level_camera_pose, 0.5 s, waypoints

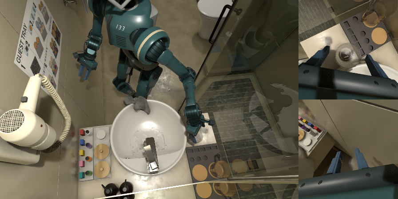R -370 930 580, -42 74 -53, -79 0 62, 35. L 308 972 248, 38 89 -26, -54 -1 -84, 99. Base. Camera 1912, 3 91 42, 100 -3 0
R407732395458574447421500562035 L577743312538589474446499416099 B500500500

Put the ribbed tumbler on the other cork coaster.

L576748312538589474446499416099
